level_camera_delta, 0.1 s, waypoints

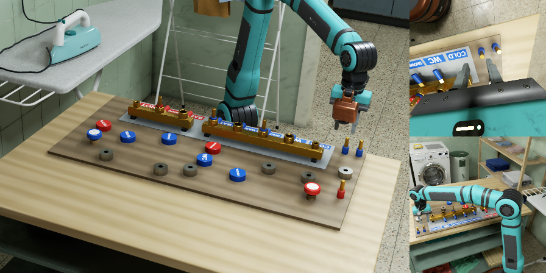R 470 902 1743, -1 100 0, 93 1 -36, 38. Base. Camera 1004, 3 48 88, 100 -6 0

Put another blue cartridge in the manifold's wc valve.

R513503500500501499500 B500500500
